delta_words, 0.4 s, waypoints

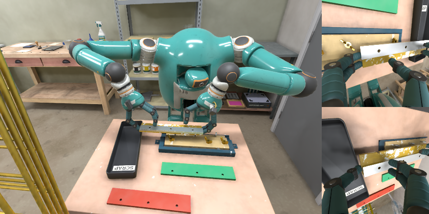R -76 434 559, 40 91 -14, 91 -41 -8, 60, tips 0 -39 145, 12 38 146, -12 38 147. L 121 439 552, -40 92 -1, -90 -39 19, 60, tips 0 39 145, 12 -38 146, -12 -37 146. Base. Camera 525, -2 53 85, 100 4 0

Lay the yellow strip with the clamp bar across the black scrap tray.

R left 94 up 1 near 19 tipaway 0 close 14t500510499i500500501m500501500 L left 100 up 2 near 18 tipleft 1 close 14t500500500i500511499m500504500 B500500500
